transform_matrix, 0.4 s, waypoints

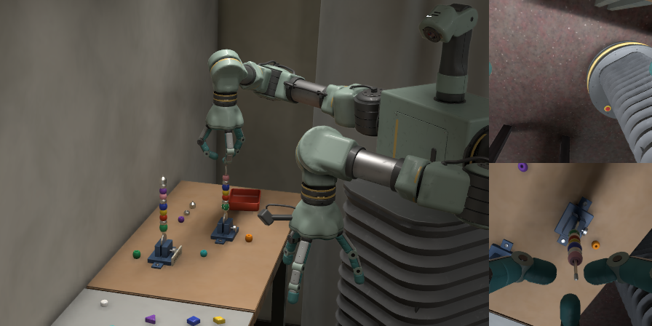R 342 -437 207, 1 -1 -100, -71 70 -1, 27, tips 0 -22 132, 19 10 132, -19 11 133. L 495 170 202, 0 0 -100, 0 -100 0, 142, tips 0 82 147, 71 -41 147, -71 -41 147. Base. Camera 1225 1135 844, -49 -81 -34, -86 51 2
right matrix: -0.703 -0.711 0.005 0.342 -0.711 0.703 -0.007 -0.437 0.001 -0.009 -1.000 0.207; gripper: 0.027; thumb: 0.000 -0.022 0.132; index: 0.019 0.010 0.132; middle: -0.019 0.011 0.133
left matrix: 1.000 0.000 -0.002 0.495 0.000 -1.000 0.001 0.170 -0.002 -0.001 -1.000 0.202; gripper: 0.142; thumb: 0.000 0.082 0.147; index: 0.071 -0.041 0.147; middle: -0.071 -0.041 0.147
base: 0.000 0.000 0.000

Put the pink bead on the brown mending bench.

right matrix: -0.703 -0.711 0.002 0.339 -0.711 0.703 0.001 -0.430 -0.002 0.000 -1.000 0.155; index: 0.019 0.011 0.132
left matrix: 1.000 0.000 -0.001 0.495 0.000 -1.000 0.000 0.170 -0.001 0.000 -1.000 0.202
